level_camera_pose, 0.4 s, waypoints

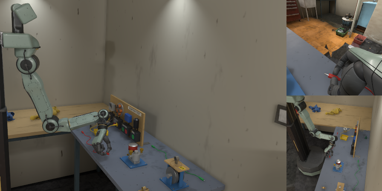R -179 799 1596, 46 87 -17, -59 16 -79, 0, tips 22 42 128, 25 67 131, 8 53 80, -13 50 71. Base. Camera 830, 2 24 97, 100 -7 0
R455700649546587483441516421000t500500500i500500500m500500500r500500500 B500500500

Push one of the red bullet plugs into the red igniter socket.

R457696664554584495462519409000t501505499i501494498m500501497r500501497
